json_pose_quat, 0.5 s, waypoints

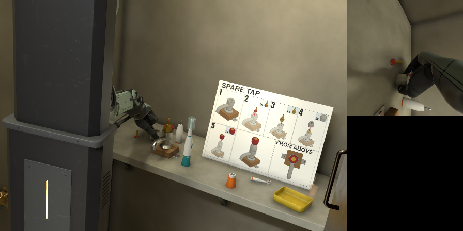R 583 -46 22, 31 -58 -76, 89 46 0, 19, tips 19 29 148, 20 81 150, 8 54 76, -13 52 68. Camera -1039 -495 758, 91 21 -36, 27 -96 11
{"arm": {"position": [0.583, -0.046, 0.022], "rotation": [0.300, 0.485, 0.801, -0.181], "gripper": 0.019, "thumb": [0.019, 0.029, 0.148], "index": [0.020, 0.081, 0.150], "middle": [0.008, 0.054, 0.076], "ring": [-0.013, 0.052, 0.068]}}

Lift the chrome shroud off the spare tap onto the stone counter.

{"arm": {"rotation": [0.298, 0.492, 0.797, -0.183], "gripper": 0.022, "thumb": [0.019, 0.027, 0.149], "index": [0.020, 0.084, 0.150], "middle": [0.008, 0.053, 0.076]}}
